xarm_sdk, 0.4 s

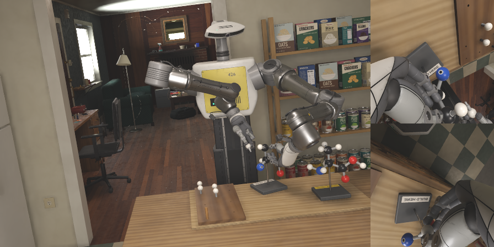R 430 96 191, 84 29 -46, -54 40 -74, 13, tips 16 35 134, 26 65 135, 6 64 135, -11 47 60. L 532 192 181, -87 -49 6, 2 9 100, 12, tips 16 -36 134, 25 -65 136, 7 -65 135, -11 -43 71. Base. Camera 2174 164 648, -97 -18 -19, -16 98 -12
right.set_servo_cartesian([430.5, 95.9, 190.7, -121.9, 29.3, -88.2])
right.set_gripper_position(104)
right.move_thumb(16.0, 35.3, 134.1)
right.move_index(25.9, 64.6, 135.3)
right.move_middle(6.4, 63.8, 134.7)
right.move_ring(-11.5, 46.9, 60.2)
left.set_servo_cartesian([532.3, 191.9, 180.8, 86.5, -4.2, -60.7])
left.set_gripper_position(102)
left.move_thumb(16.2, -36.3, 134.3)
left.move_index(25.2, -64.7, 135.6)
left.move_middle(6.8, -65.1, 135.5)
left.move_ring(-10.9, -43.4, 71.2)
base.move(0.0, 0.0, 0.0)

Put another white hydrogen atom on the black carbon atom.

right.set_servo_cartesian([421.3, 127.2, 209.4, -108.2, 28.4, -74.8])
right.set_gripper_position(0)
right.move_thumb(17.0, 49.1, 130.1)
right.move_index(24.6, 56.7, 132.7)
right.move_middle(6.0, 59.4, 132.9)
right.move_ring(-11.5, 47.0, 60.2)
left.set_servo_cartesian([532.1, 191.6, 180.6, 86.5, -4.1, -60.6])
left.set_gripper_position(98)
left.move_thumb(15.9, -35.9, 134.8)
left.move_middle(6.8, -65.3, 135.5)
left.move_ring(-10.9, -43.2, 71.8)
base.move(-0.1, 0.2, 0.0)
